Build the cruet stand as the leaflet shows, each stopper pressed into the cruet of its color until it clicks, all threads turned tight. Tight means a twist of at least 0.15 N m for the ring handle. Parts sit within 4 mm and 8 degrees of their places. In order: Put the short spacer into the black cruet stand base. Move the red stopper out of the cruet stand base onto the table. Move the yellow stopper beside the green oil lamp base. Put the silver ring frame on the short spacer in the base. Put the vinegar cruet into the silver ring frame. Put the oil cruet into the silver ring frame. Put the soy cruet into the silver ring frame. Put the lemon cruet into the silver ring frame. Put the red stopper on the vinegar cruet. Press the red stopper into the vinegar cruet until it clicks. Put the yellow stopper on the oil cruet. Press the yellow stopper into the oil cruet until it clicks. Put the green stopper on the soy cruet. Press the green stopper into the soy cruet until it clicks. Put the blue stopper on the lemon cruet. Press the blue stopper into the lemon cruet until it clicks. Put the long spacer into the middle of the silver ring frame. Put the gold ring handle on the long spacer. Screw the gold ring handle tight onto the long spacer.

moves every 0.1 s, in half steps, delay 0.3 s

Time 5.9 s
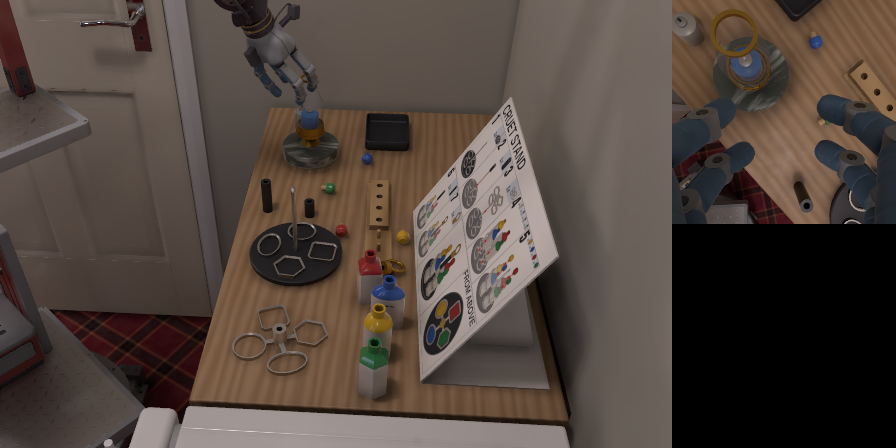C539 R478656547534591523573490433055t518460647i518531647m482531647r482469647e413519506

R511552441515568486500t500518494i500473490m500473490r500527490
R506554441516576483500t500502500i500501500m500501500r500499500
R502558441515578481500t500501501i500507502m500507502
R496560444512574479500
R495562445510568479500
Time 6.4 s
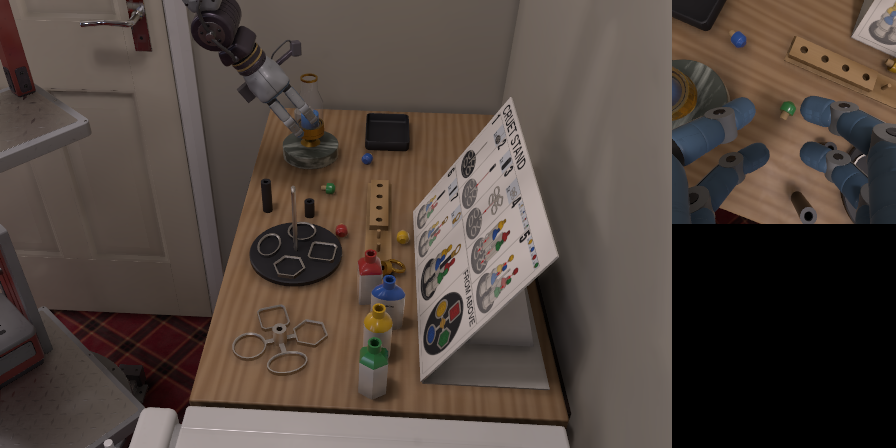C539 R483669532557582506528488405020t518478644i518513643m482513643r482487643e418527509

R491558455508554480500r500498500
R495552464505538484500
R498540479501522488500
R504528489502510495500
R503514496501504497500
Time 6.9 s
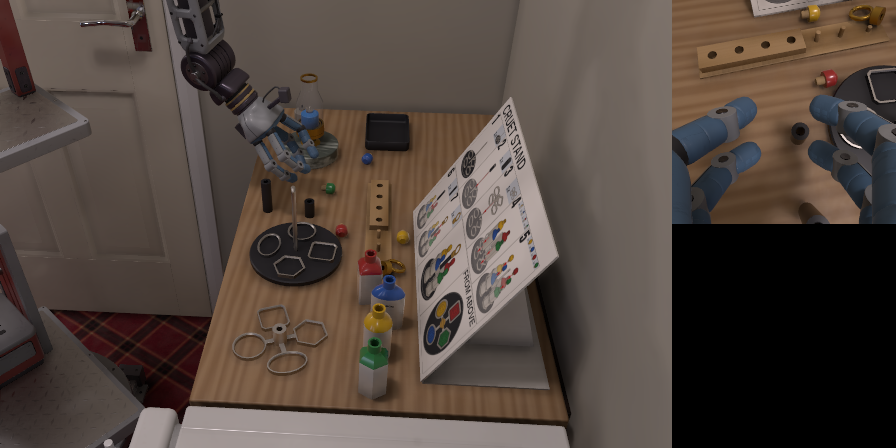C539 R482683518566572478470498405036t518474647i518526647m482526647r482474647e424544519

hold
hold
hold
R504504500
R508510498
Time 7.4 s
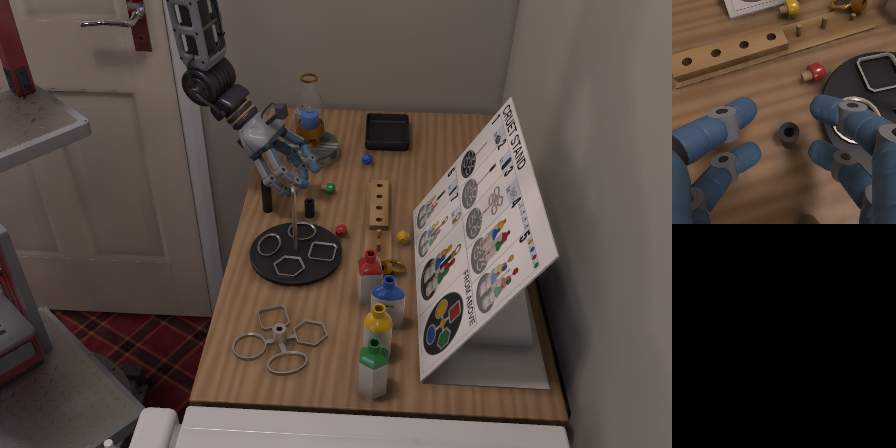C539 R483688515567569473463500407036t518474647i518526647m482526647r482474646e426551521

R513522494
R515530490
R519534488499498503500
R519534488
R513526491
R509518496
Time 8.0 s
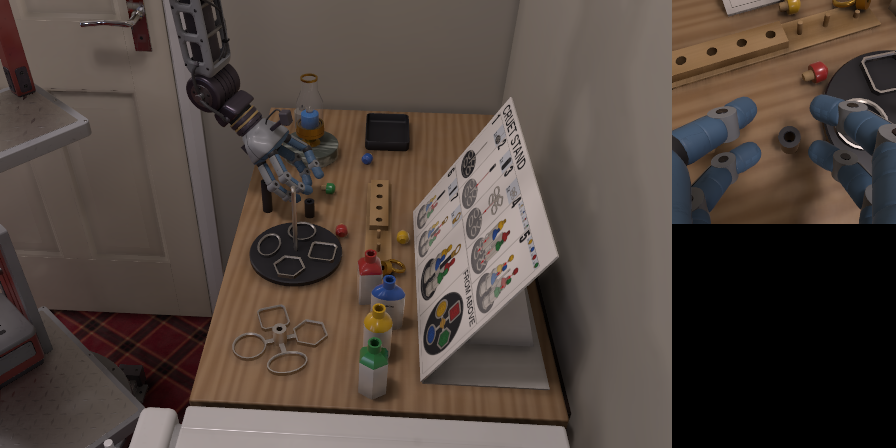C539 R485692514567569473463500407036t518474647i518526647m482526647r482474646e428555520

hold
R502502499
hold
hold
Rm500486501r500513501
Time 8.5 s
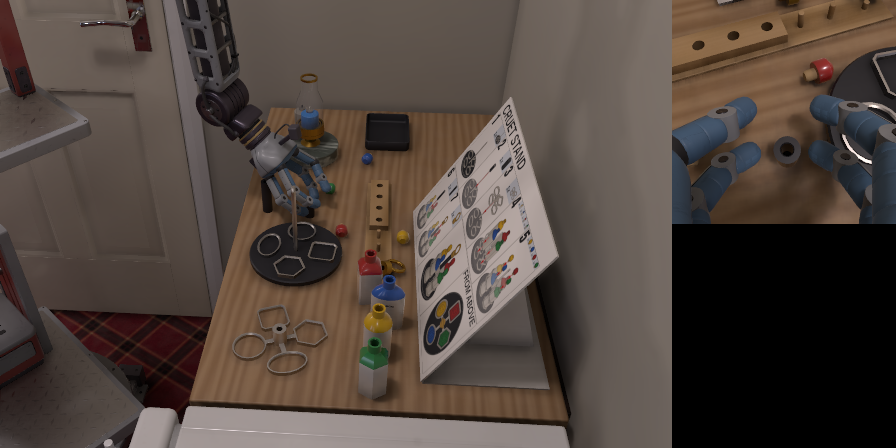C539 R488697513566570474464499407036t518474647i518526647m482526647r482474646e431560519

hold
Rm500485500r500514501
Rm500490499r500510499
Rm500486496r500516497
Rm500485496r500519495
Rm500485495
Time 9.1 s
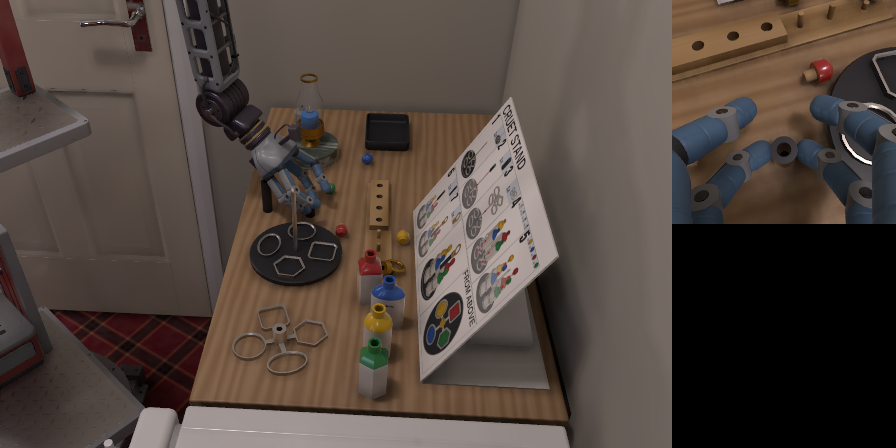C539 R488697512566570474464499407036t518474647i518526647m482516649r482484648e431560519

hold
Rm500483494r500516494
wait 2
R500494500
R498482496
R494464487500498500500
R490450476500496500500
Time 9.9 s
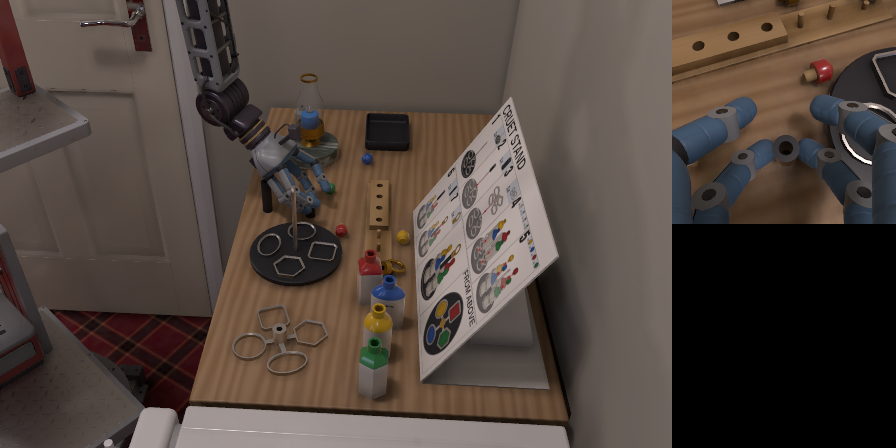C539 R488697512566570474464500407036t518474647i518526647m482516650r482486650e431560519

R482434460501494502500
R475420450501490502500
R468406440502488504500
R464402437502486504500
R462400434502486504500
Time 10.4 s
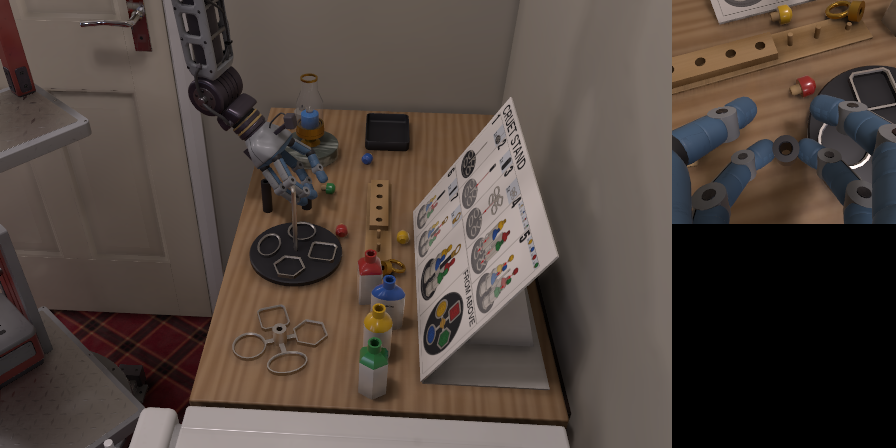C539 R486688508567570476466500406036t518474647i518526647m482516650r482486650e430550514

R462406434500486504500
R464418437500488504500
R469438446499490503500
R476460461501494502500
R482478473501496502500
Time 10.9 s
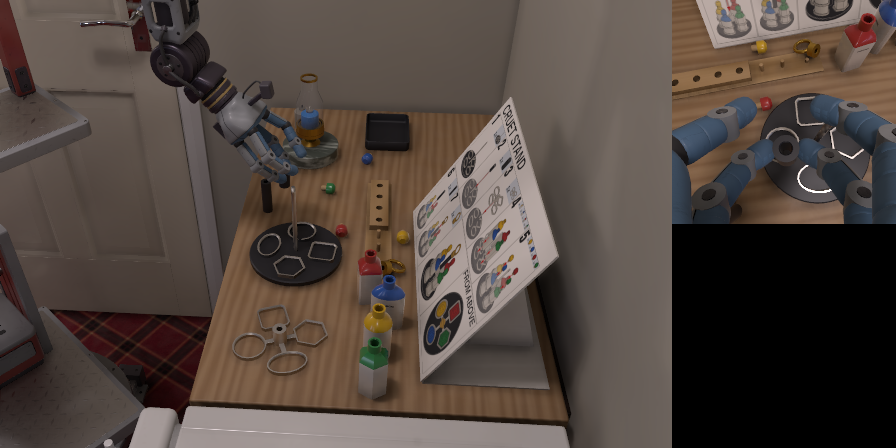C539 R477663492567573485478500403036t518474647i518526647m482516650r482486650e422524496

R490490485
R497496495
hold
hold
hold
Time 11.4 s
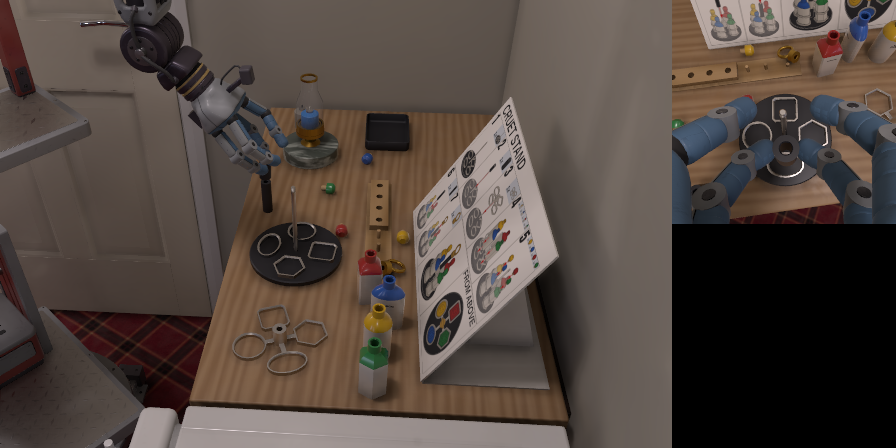C539 R471654483566574489483500401036t518474647i518526647m482516650r482486650e416513486

R511502499
R521506498497500499500
R538508496
R547510496
R545508495499500498500
R530506498
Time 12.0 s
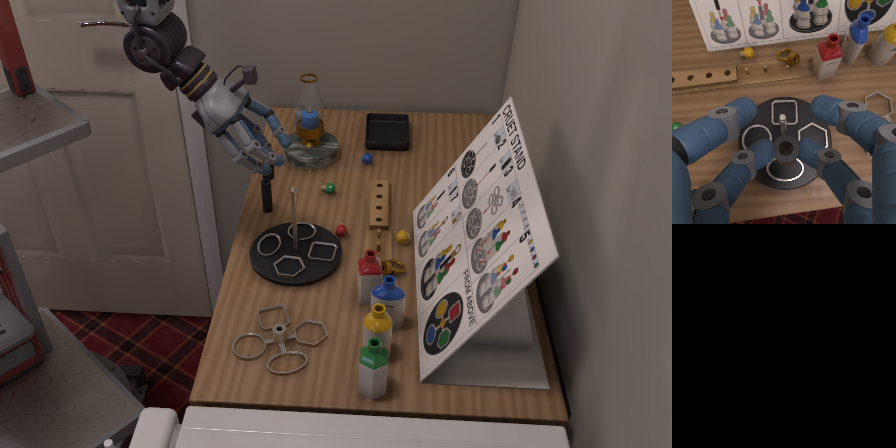C539 R473654483567574489483500401036t518474647i518526647m482516650r482486650e417514485

R516502501
hold
hold
hold
hold
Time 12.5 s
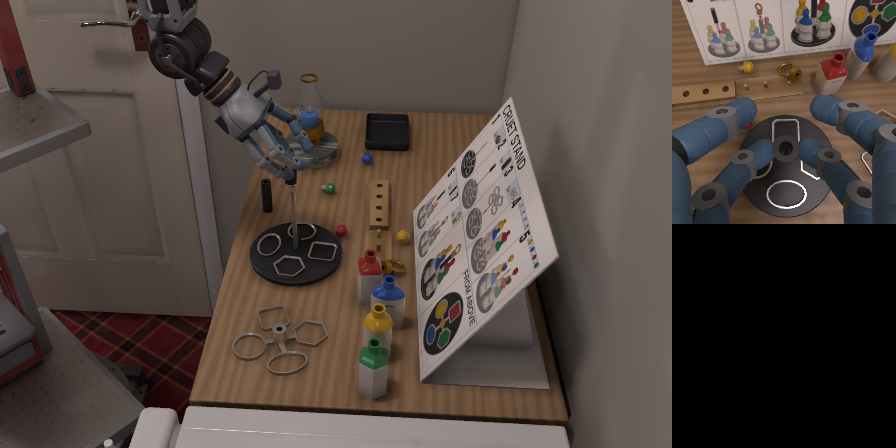C539 R482656482567573488483499401036t518474647i518526647m482516650r482486650e420517484

R499504498499500498500
R499506498
R499506498
R500504500
R500504500
hold
R500502500
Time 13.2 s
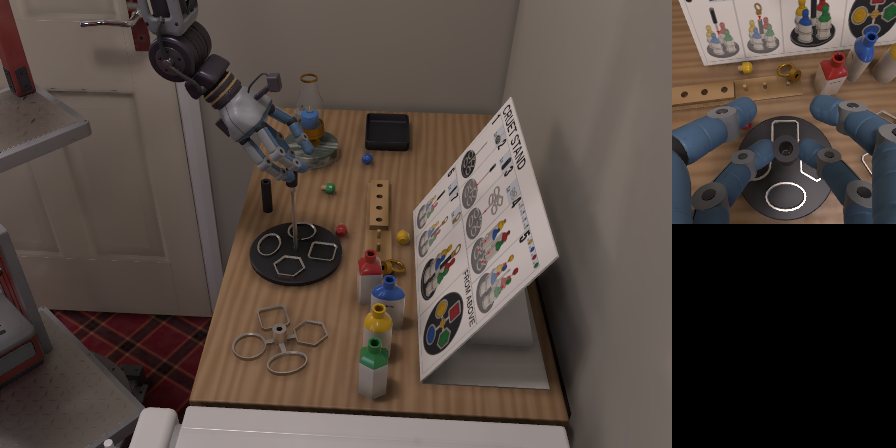C539 R482657482568572488483499401036t518474647i518526647m482516650r482486650e421518485

R500504500
R500506500
R500506500
R500506500
hold
